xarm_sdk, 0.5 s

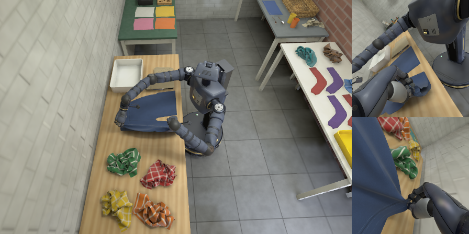R 773 -95 109, 34 -18 -92, 53 85 3, 0, tips 17 50 120, 22 61 126, 3 54 124, -12 51 122, -27 53 109. L 424 169 185, 0 0 -100, 36 93 0, 0, tips 15 -43 123, 21 -56 126, 4 -53 124, -13 -49 122, -28 -50 109. Base. Camera 747 785 1423, -25 -47 -85, -88 48 -1
right.set_servo_cartesian([773.1, -95.4, 109.2, 178.1, 22.4, 147.2])
right.set_gripper_position(0)
right.move_thumb(17.0, 50.3, 120.0)
right.move_index(21.7, 60.6, 126.4)
right.move_middle(3.5, 53.6, 124.1)
right.move_ring(-12.3, 51.3, 121.8)
right.move_little(-27.1, 52.7, 109.1)
left.set_servo_cartesian([423.9, 169.3, 185.4, 179.8, 0.0, 158.7])
left.set_gripper_position(0)
left.move_thumb(14.9, -43.5, 122.6)
left.move_index(20.7, -55.7, 125.8)
left.move_middle(4.1, -52.8, 124.2)
left.move_ring(-12.5, -49.0, 122.1)
left.move_little(-27.8, -50.0, 109.2)
base.move(0.0, 0.0, 0.0)

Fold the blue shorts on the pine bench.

right.set_servo_cartesian([754.7, -128.1, 134.6, 177.6, 21.1, 146.3])
right.move_thumb(19.3, 72.4, 106.7)
right.move_index(19.6, 37.4, 116.9)
right.move_middle(4.2, 47.4, 120.5)
right.move_ring(-12.3, 51.2, 121.8)
right.move_little(-27.0, 52.7, 109.1)
left.set_servo_cartesian([393.5, 108.9, 227.5, 179.9, 0.0, 160.8])
left.move_thumb(19.9, -72.0, 106.3)
left.move_index(19.5, -33.7, 115.8)
left.move_middle(4.3, -45.2, 120.3)
left.move_ring(-12.5, -48.7, 122.0)
left.move_little(-27.7, -49.9, 109.2)
